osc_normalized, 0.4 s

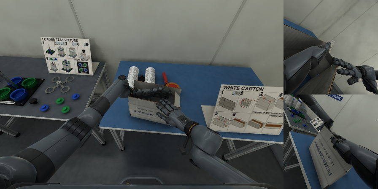R 398 -135 949, 32 18 -93, 81 47 36, 29, tips 58 103 74, 33 143 96, 6 155 98, -22 144 98. L 483 -88 987, -82 -57 -2, -57 82 0, 27, tips 58 -103 74, 33 -141 98, 6 -151 104, -22 -141 101. Base. Head 0 52. Camera 122 -2 1517, 62 0 -78, 0 -100 0

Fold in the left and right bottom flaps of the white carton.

[0.025, -0.009, 0.068, -0.005, -0.009, 0.125, 0.48, 0.000, 0.000, 0.000, 0.000, 0.000, 0.000, 0.000, -0.013, 0.013, 0.002, 0.011, -0.016, 0.007, 0.070, 0.101, 0.024, 0.000, 0.047, 0.45, 0.000, 0.000, 0.000, -0.001, -0.001, 0.007, 0.000, -0.009, -0.007, 0.000, 0.000, 0.000, 0.000, 0.000, 0.005, 0.000, 0.000]
